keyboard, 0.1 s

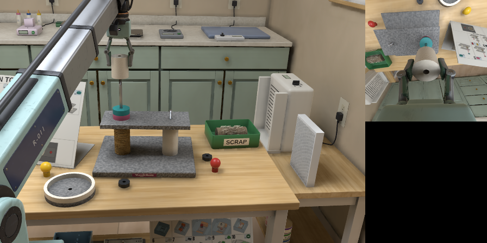R -195 330 1247, 0 100 0, -100 0 -3, 55. Base. Camera 1405, 1 39 92, 100 -3 0

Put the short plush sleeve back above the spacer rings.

> f13 x10
